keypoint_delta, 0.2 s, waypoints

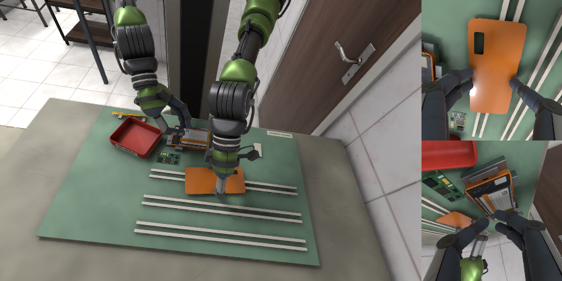R -22 460 356, 62 78 -12, 32 -11 94, 8, tips 0 -13 145, 12 12 146, -12 12 147. L 78 510 231, -1 100 1, 6 1 -100, 57, tips 0 37 145, 12 -37 147, -12 -37 147. Base. Camera 1388, 10 82 57, 99 -13 0

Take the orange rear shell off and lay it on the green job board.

R500500500499501496501500504t500500500i500500500m500500500 L500500500501500489499500512t500507500i500495500m500495500 B500500500
